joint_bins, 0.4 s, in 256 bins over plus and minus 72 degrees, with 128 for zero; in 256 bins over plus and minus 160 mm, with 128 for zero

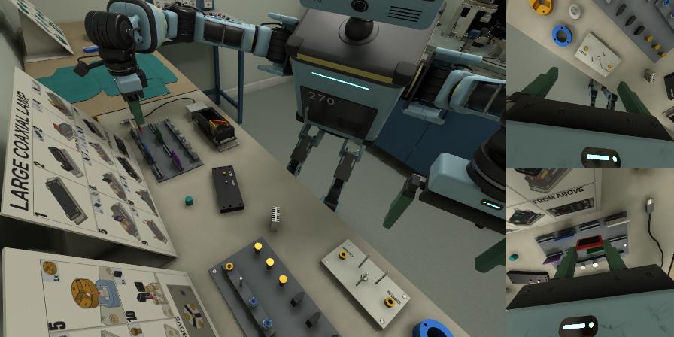R joints 140 56 -97 78 -82 100 -132, 571 -423 965, 0 -1 -100, -43 -90 1, 49. L joints 144 32 -92 64 102 -107 33, 617 273 1049, 0 0 -100, 0 -100 0, 110. Torso joints 323. Base. Camera 912 133 1349, -63 -34 -70, -52 85 6

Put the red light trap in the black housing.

137 131 127 151 136 131 192 90 128 128 128 128 128 128 128 255 129 128 128 128
